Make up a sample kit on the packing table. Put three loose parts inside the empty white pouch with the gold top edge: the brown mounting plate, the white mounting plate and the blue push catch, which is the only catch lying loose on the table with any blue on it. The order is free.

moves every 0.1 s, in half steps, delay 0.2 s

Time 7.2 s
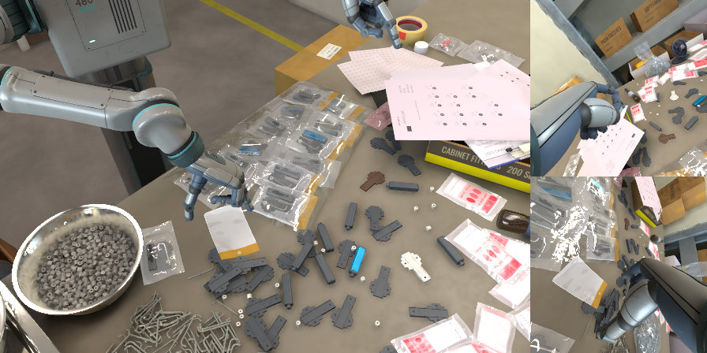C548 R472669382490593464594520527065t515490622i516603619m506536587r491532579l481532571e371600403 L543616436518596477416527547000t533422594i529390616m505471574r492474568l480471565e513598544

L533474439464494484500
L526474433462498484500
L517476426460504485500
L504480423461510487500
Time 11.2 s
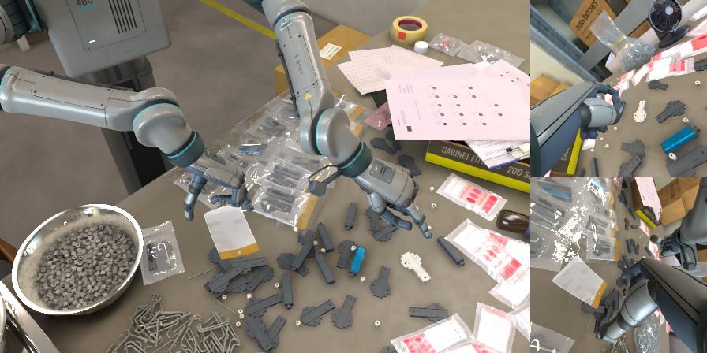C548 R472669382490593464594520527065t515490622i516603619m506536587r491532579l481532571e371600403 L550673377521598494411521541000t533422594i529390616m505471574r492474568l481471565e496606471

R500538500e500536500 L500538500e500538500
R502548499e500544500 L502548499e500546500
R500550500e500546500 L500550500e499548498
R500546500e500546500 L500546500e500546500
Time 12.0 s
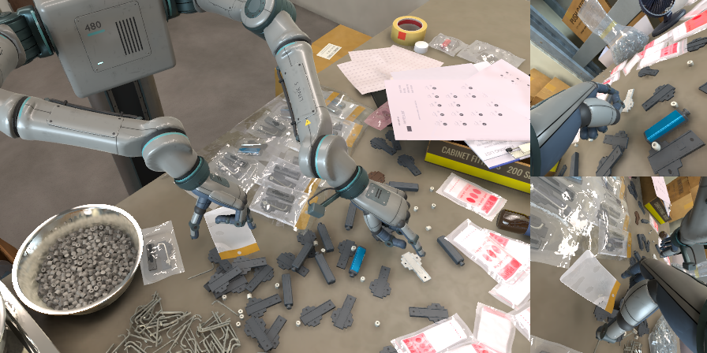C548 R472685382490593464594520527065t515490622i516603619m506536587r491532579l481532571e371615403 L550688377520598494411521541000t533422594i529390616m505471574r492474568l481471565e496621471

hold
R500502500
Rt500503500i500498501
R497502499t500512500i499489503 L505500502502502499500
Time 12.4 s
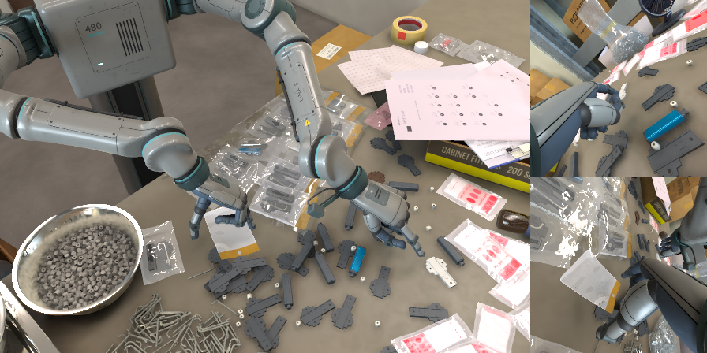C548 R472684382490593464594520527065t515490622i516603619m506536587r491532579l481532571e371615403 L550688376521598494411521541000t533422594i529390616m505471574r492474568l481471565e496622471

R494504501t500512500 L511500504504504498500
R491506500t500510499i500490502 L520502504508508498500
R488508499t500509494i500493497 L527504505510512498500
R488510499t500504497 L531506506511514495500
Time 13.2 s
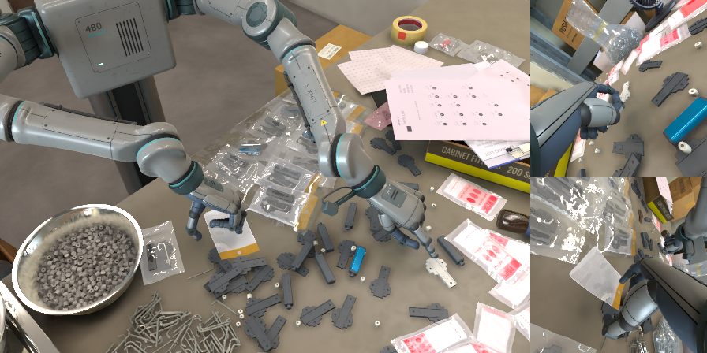C548 R468687382490593464594520526040t515507618i515587617m506536587r491532579l481532571e368616402 L558690378524597502418519554000t533422594i529390616m505471574r492474568l481471565e496626471

R500510500500500500500t500503498i500498499l501500500 L507516501505508498500
R498510501t500496497i500505498m500500501 L502516499
R498512501t500502499i500498500 L500514500
R500514500t499498498i500502498 L500514500
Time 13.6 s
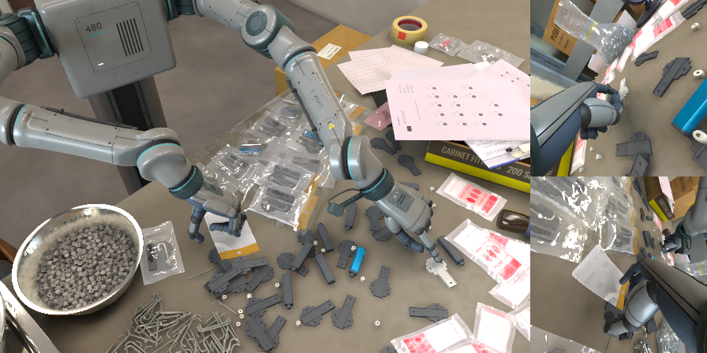C548 R468690382490593465595520526034t515511617i515584617m506536586r491532578l482532570e368617402 L561693379526596506423517561000t533422594i529390616m505471574r492474568l481471565e495630470

R502514499i500501499 L500514500
R500510500t500498499 L500512500
R500506500 L500510500
R502502499 Li500503501
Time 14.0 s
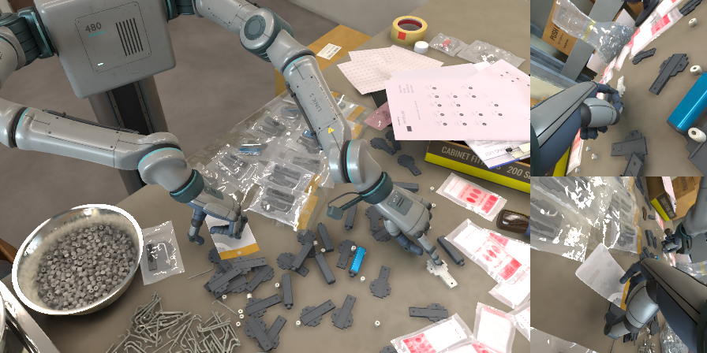C548 R468692382490593465595520526036t514510615i515586615m506536587r491532578l482532570e369618402 L561695379526596505423518561000t533422594i529387615m505471574r492474568l481471565e494632469

hold
Li500505502
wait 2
R502504499 Li501506503
R502506499
Li501507503
R499506498
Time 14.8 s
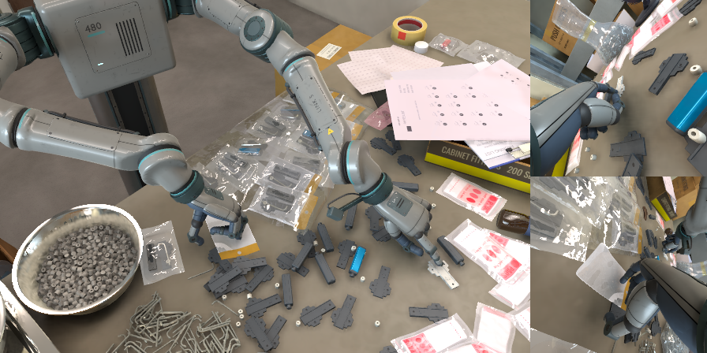C548 R468693382491593465595519526037t515509615i515586615m506536587r491532578l482532570e369618402 L561695379527596505423518561000t533422594i529387614m505471574r492474568l481471565e494632469

Ri500501500 Li500507503
Li500508503
hold
R500506500 Li500509503
R501504506 L498508505503502501500i500508503
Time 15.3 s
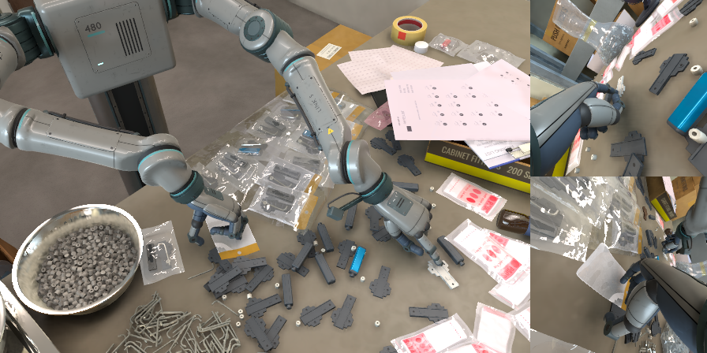C548 R468693382491593465595519526037t515509615i515586615m506536587r491532578l482532570e369618402 L561695379527596505423518561000t533422594i529388615m505471574r492474568l481471565e494632469

R501504513 L498508510503506501500
R500504520e500498500 L499508518504512500500
R500504524e497502499 L500508524506520499500
R500504524e500496500 L503510531506530499500e543474551
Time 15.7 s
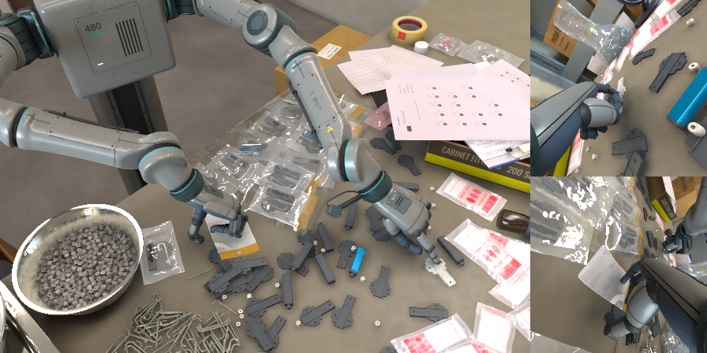C548 R468693384491593465595519526037t515509615i514586615m506536587r491532578l482532570e369617402 L561694380528596504425519563000t533422594i529391616m505471574r492474568l481471565e496630471

R500504524i501501501 L506510532506538499500
R501504522 L510510535508542498500i500506502
R500504515 L510510535507542497500
L511510533507542497500
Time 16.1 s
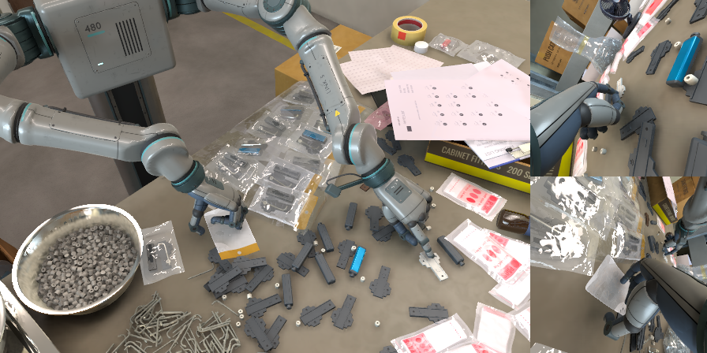C548 R468693389491593465595519526037t515509615i515586615m506536587r491532578l482532570e368616402 L562694386531595500443519580000t533422594i529390616m505471574r492474568l481471565e504623480

R501502502 L512510532508542498500i501506502
R500496500i501501500 L514510531510542498500
R500488500 L516510530509542496500
R501478497 L517510527507542497500i501507503
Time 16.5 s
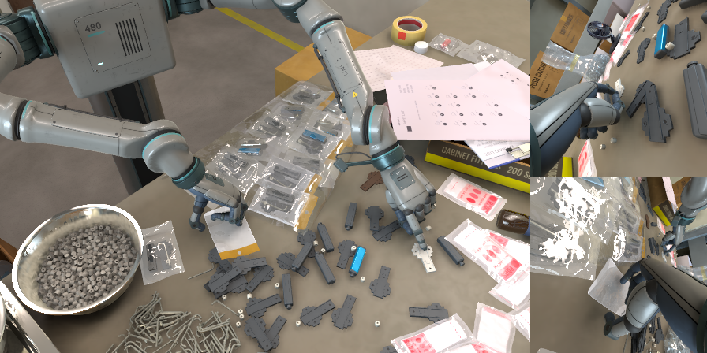C548 R468693391491593465595519526037t515509615i515586616m506536587r491532578l482532570e368616402 L565694392534594493471518594000t533422594i528390615m505471574r492474568l481471565e511622491

R504476498502500499500i500499500 L519510527509542496500
R507482497503498492500 L521508526509542496500
R513488494505494487500 L521508521509542496500i502508503
R516492493507494481500 L520508519508540494500
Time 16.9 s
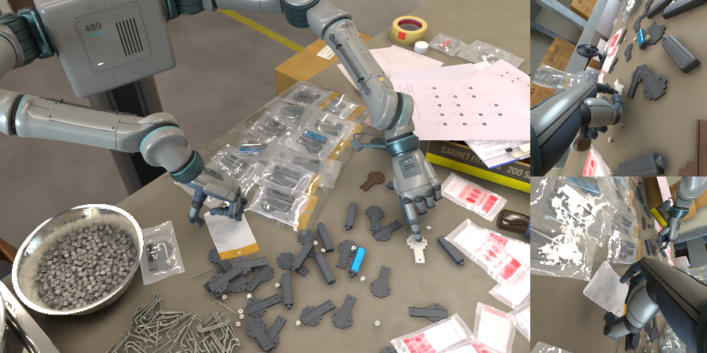C548 R468688391492593465595518526037t515509615i515586616m506536587r491532578l482532570e368614403 L569693396534593485501515599000t533422594i528389615m505471574r492474568l481471565e515630500

R518492492507494481500 L513510514507532497500
R516490493505494482500 L509512511505522498500
R513494494503496488500 L505512506505514498500
R507498497502498495500
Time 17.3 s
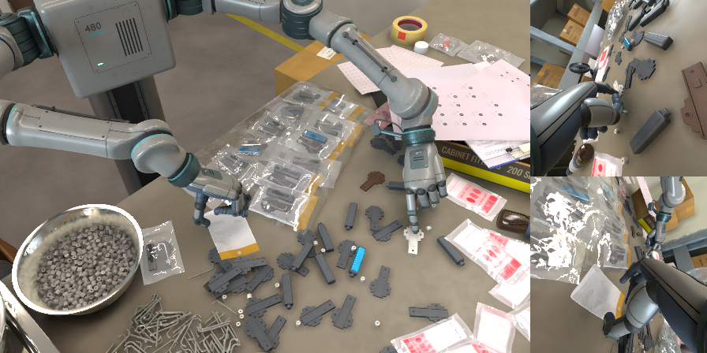C548 R472686390506595470595504531037t515509615i515586616m506536587r491532578l482532570e364617401 L572692399532592479527513596000t533422594i528390616m505471574r492474568l481471565e514637499

L501510502
L501500502
L501486502i503508503
L500466500504502498500
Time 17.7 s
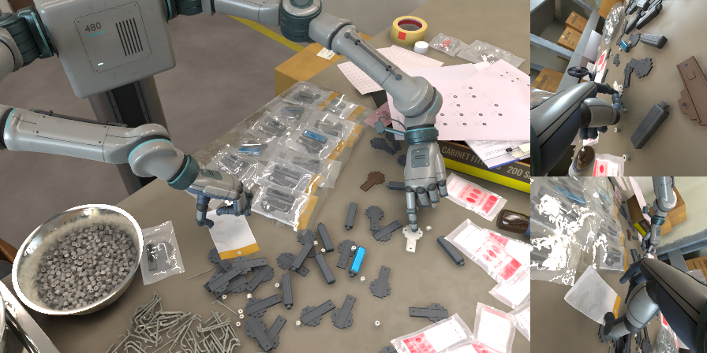C548 R473685389510595471594500533037t515509615i515586616m506536587r491532578l482532570e363619401 L573692400532592478531512594000t533422594i528390616m505471574r492474568l481471565e513638497

L500456500i501501501
L500470500i499495498
Li498493497
hold
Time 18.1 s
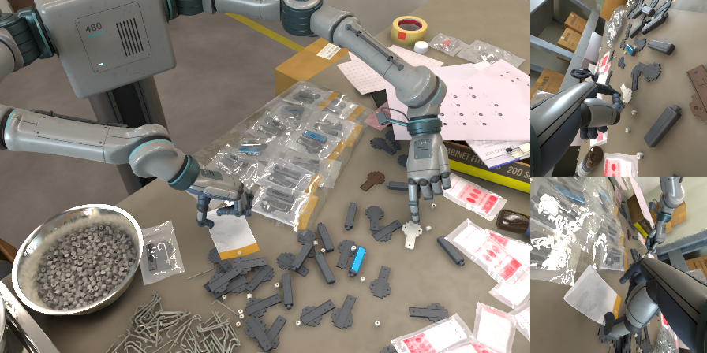C548 R474685389510595471595500533037t515509615i515586616m506536587r491532578l482532570e363619401 L573685400533592479532511594000t533422594i531396618m505471574r492474568l481471565e514634498

hold
hold
Rt500497502i499504502
Rt503491505i499510504
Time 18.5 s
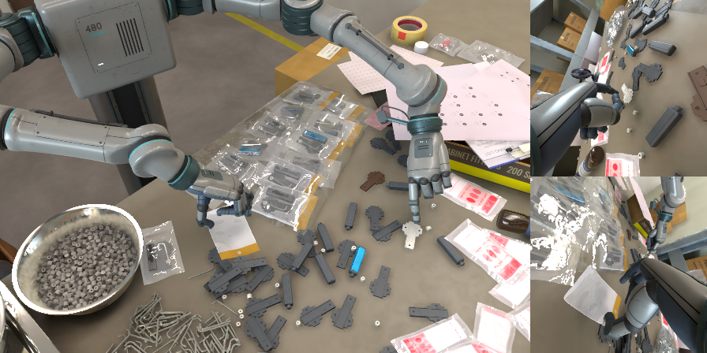C548 R474685389510595471595500533037t515509615i515586616m506536587r491532578l482532570e363619401 L573685400533592479532510594000t533422594i529390616m505471574r492474568l481471565e514634498

Rt498486506i500514503
Rt498485505i501512501
Rt499490502i501508499
Rt502494501
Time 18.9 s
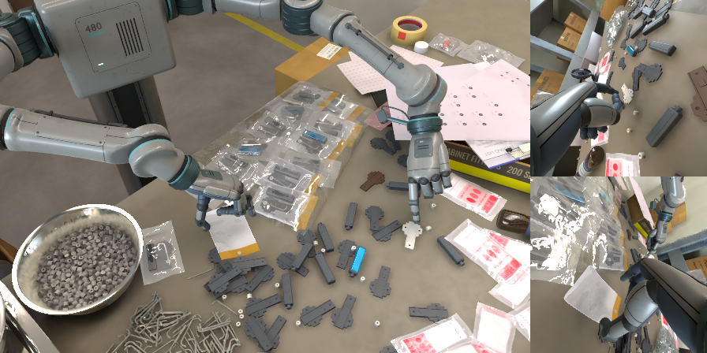C548 R474685389510595471595500533054t515498621i515598619m506536587r491532578l482532570e363619401 L573685400533592479532510594000t533422594i529390615m505471574r492474568l481471565e514634498

Rt501498500
hold
R499500498t499509500i500493502
R494502492502500504500t500512500i500489503e497506499
R488502483502502508500t500512500e499510498
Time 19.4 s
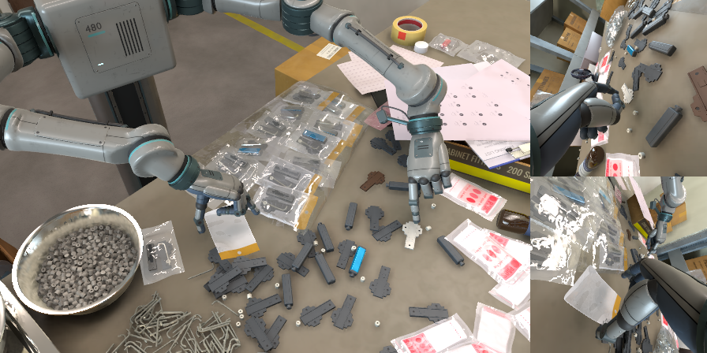C548 R474685389510595471595500533064t515490622i515603619m506536587r491532578l482532570e363619401 L573685400533592479532510594000t533422594i529390615m505471574r492474568l481471565e514634498

R484502474501504511500t500504500i500493502e502504499 L500500500
R482506471501504513500t500503500i499500500e503500501
R483510473501502513500i500499500e507500501
R486516478503502512500t500505500i500497500
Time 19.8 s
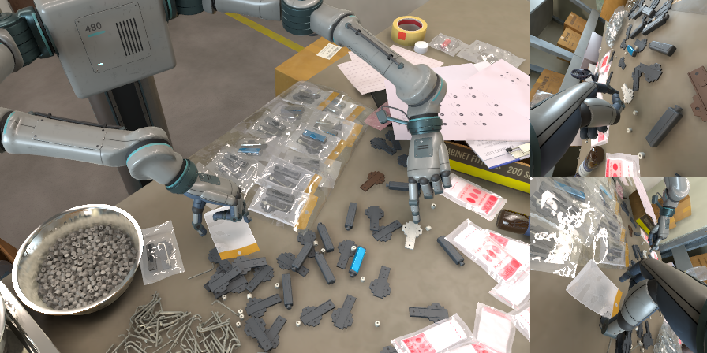C548 R471686386505596472595505531047t515502622i516593621m506536587r491532578l482532570e363620401 L573685400533592479532510594000t533422594i529390615m505471574r492474568l481471565e514634498

R492520486502502508500t499500500i500501500
R498522495501502506500t500502500i500497501
R500516500t500499500i500500501
R501512502
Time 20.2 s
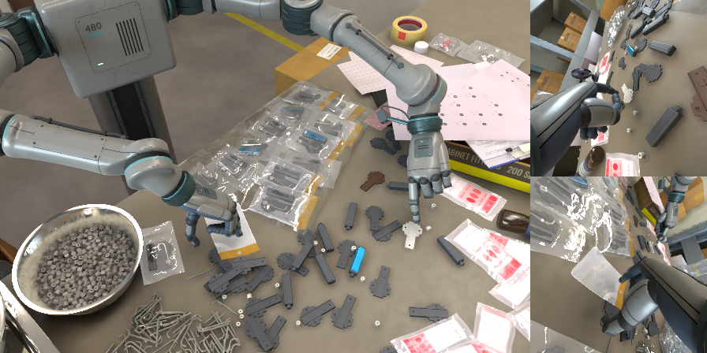C548 R468689381496596473595512530043t515505622i515591622m506536587r491532578l482532570e365621401 L573685400533592479532510594000t533422594i529390615m505471574r492474568l481471565e514634498

R500510500
R500510500
hold
hold
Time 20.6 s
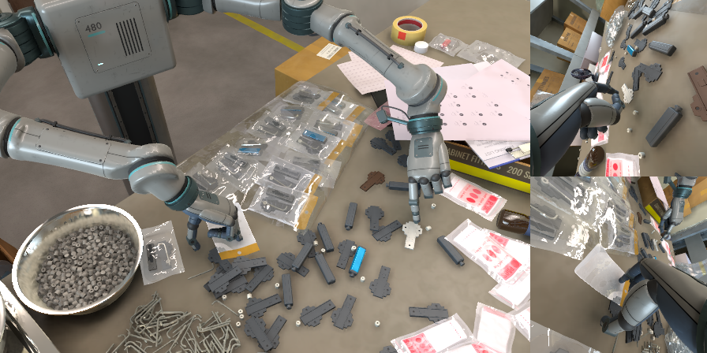C548 R468692381495596473595513530044t515504622i515590622m506536587r491532578l482532570e366622401 L573685400533592479532510594000t533422594i529390615m505471574r492474568l481471565e514634498

hold
R500504504i500501500
R499504512
R498504519
R497504523
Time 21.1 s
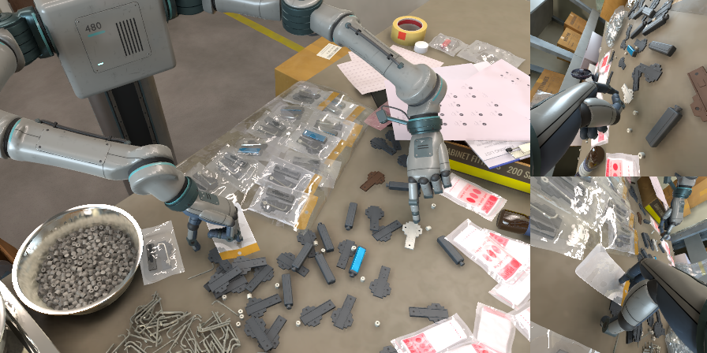C548 R468692382495596473595513529044t515504622i515591622m506536587r491532578l482532570e366622401 L573685400533592479532510594000t533422594i529390615m505471574r492474568l481471565e514634498

R498504525
R500504524i501500500
R498504521
R499504516
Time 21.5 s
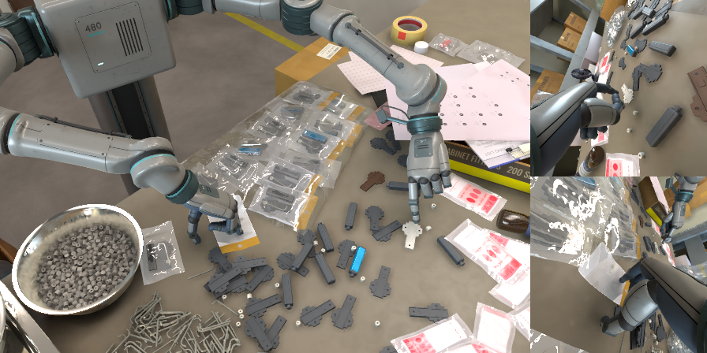C548 R468692386495596473595513529044t515504622i514591622m506536587r491532578l482532570e365620401 L573685400533592479532510594000t533422594i529390615m505471574r492474568l481471565e514634498

Ri502500500
R500502504
R499498503
R501494502e497506499
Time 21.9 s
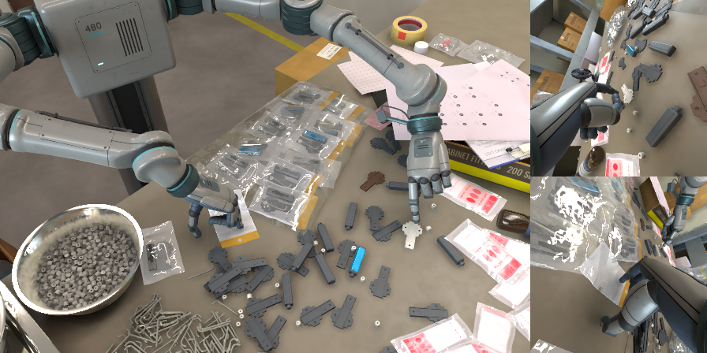C548 R467692389495596473595513529044t515504622i514591622m506536587r491532578l482532570e365619401 L573685400533592479532510594000t533422594i529390615m505471574r492474568l481471565e514634498

R505492498501500497500i501499501e499508498
R510494493502498495500i499499500
R518492492503498492500
R522494490502498490500i499500500
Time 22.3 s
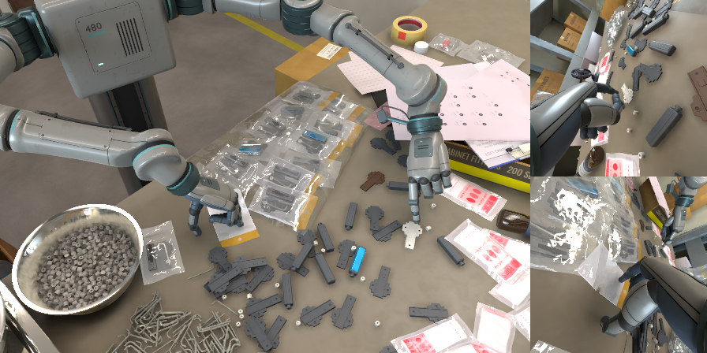C548 R468691389496596474595512529044t515504622i516591622m506536587r491532578l482532570e365619401 L573685400533592479532510594000t533422594i529390615m505471574r492474568l481471565e514634498

R522496490503496488500
R522494490503496488500
R517494490503498492500
R515496493502500495500
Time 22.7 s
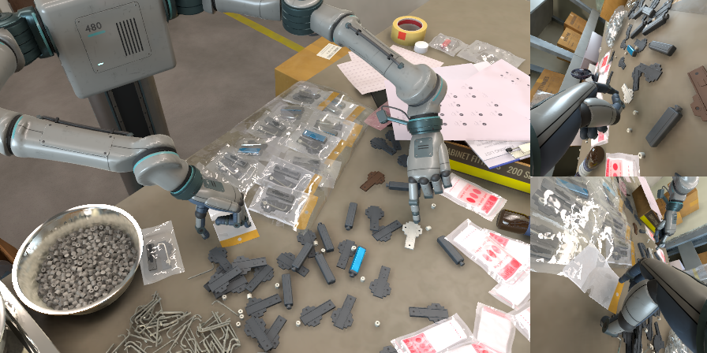C548 R473690388503597476595505532044t515504622i515591622m506536587r491532578l482532570e366622401 L573685400533592479532510594000t533422594i529390615m505471574r492474568l481471565e514634498

R507500497501500497500
R504500498
hold
hold
